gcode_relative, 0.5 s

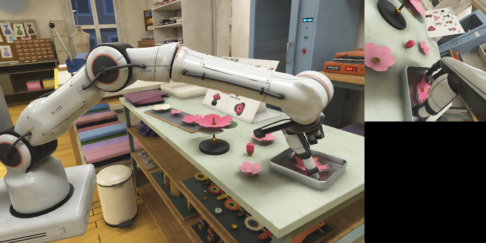R 829 -152 28, 38 -7 -92, 32 94 6, 79, tips 21 -2 177, 21 134 178, 9 64 89, -14 61 79, -31 59 72. Base. Camera 364 -680 398, 19 92 -34, 97 -22 -6

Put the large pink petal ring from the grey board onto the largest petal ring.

G91 G1 X-6.5 Y15.3 Z47.8 A0.1 B0.0 C0.7 S79.4
M100 (thumb) -0.3 -0.9 0.0
M100 (index) 0.0 1.1 0.0
M100 (middle) 0.0 -3.0 10.9
M100 (ring) 0.5 -3.0 6.1
M100 (little) -0.3 -2.0 6.1
